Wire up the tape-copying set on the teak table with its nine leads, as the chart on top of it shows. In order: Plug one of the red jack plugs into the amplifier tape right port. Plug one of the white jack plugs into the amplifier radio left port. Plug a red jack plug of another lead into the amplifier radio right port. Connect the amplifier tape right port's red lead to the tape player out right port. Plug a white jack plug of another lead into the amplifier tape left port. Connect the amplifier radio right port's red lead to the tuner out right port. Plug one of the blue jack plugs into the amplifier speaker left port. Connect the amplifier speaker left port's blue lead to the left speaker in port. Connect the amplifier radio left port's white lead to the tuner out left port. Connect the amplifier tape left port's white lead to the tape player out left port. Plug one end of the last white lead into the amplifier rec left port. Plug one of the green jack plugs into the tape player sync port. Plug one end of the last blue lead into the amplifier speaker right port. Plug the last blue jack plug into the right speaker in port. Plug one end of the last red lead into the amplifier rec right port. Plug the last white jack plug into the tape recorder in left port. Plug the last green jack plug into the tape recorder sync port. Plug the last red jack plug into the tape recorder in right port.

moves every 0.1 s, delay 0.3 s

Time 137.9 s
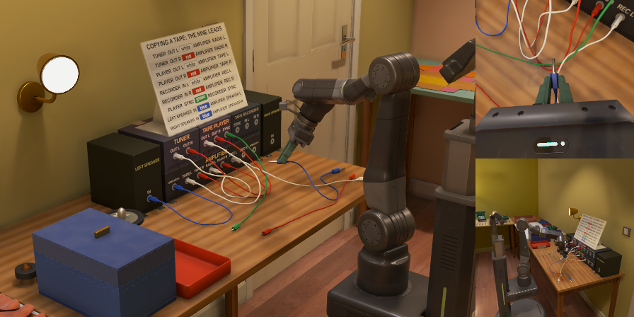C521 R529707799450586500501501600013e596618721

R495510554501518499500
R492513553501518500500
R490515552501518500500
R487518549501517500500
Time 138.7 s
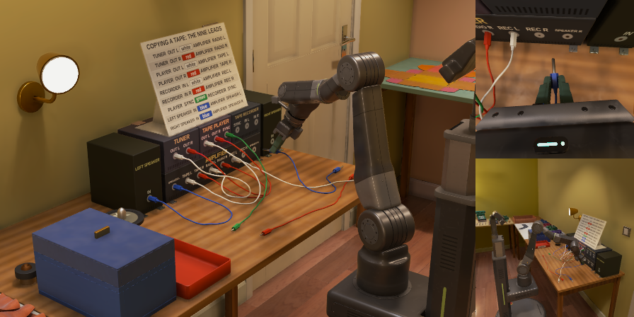C521 R525717845457587525551500586013e580624749

hold
R499499499
hold
hold
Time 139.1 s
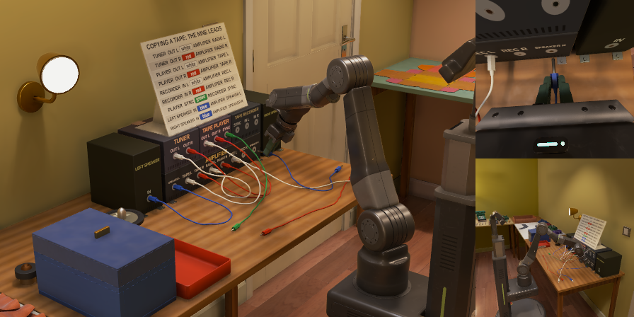C521 R521721853460587530561501579013e574628757

hold
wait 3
R496499502500500499500
R491498505499500498500
R489499506
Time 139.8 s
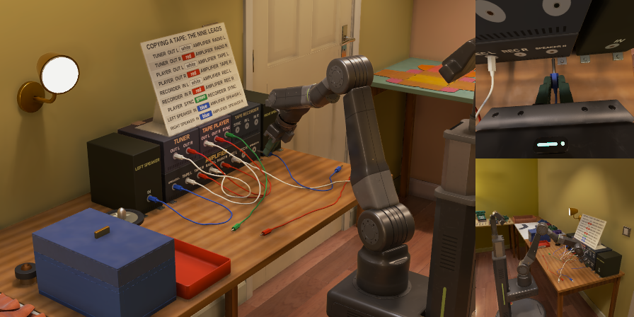C521 R521721853460587530561501579013e574628758

R491499506
R489499508
R487500509
R486499509501500501500
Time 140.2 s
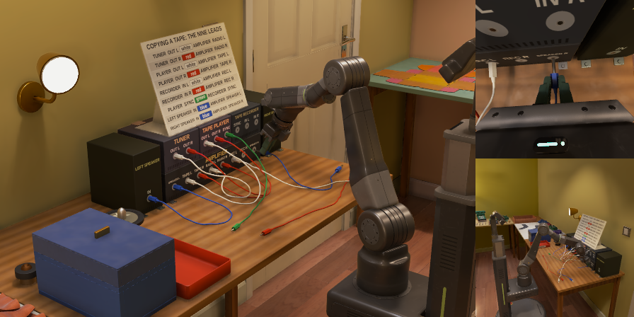C521 R518721855462588529561500579013e572629760

R487499509502500502500
R485500511504500504500
R485499511504500504500
R487499509
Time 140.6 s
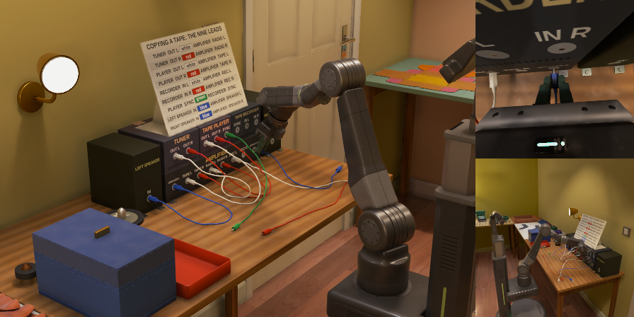C521 R514721858462588528561501579013e569632763

hold
hold
R492499506503500503500
R494499504502500502500
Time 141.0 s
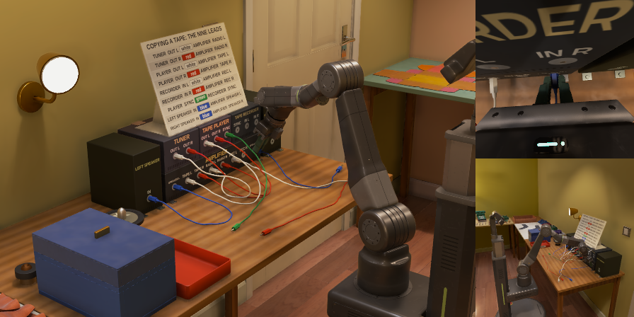C521 R512721859462588529561501579013e568633764

R497500501501500501500
R499500500501500500510
R499500499
hold
hold
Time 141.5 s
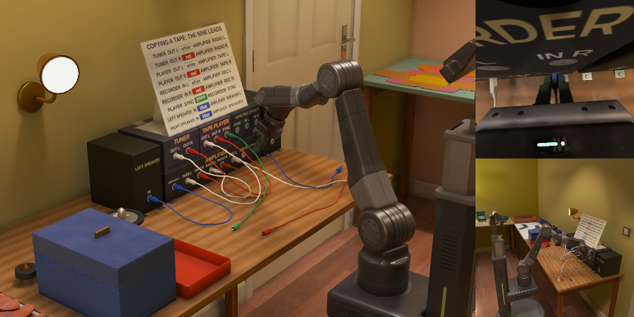C521 R512721859462588528561500579013e568632764

R501498499
R505490496500501500500
R510483493500503500500
R523480488500509500500
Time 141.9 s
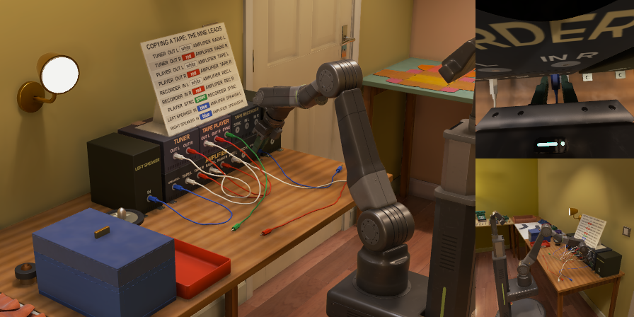C521 R512721859463588529561500579023e568632764

R535484483500515500500
R543491481501517501500
R544499483501518500500
R543503485500519500500
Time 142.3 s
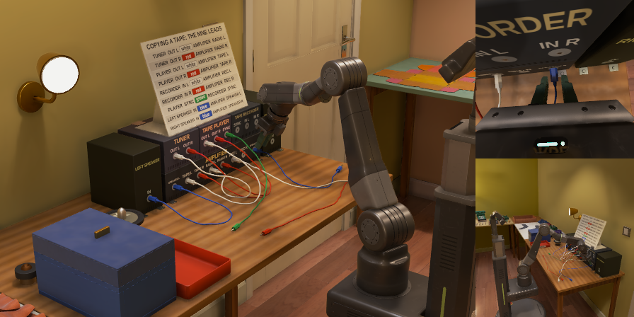C521 R517716857464588531566500575023e571629759

R539505487500519500500
R536505488500519500500
R534504488500519500500
R532503489501519500500
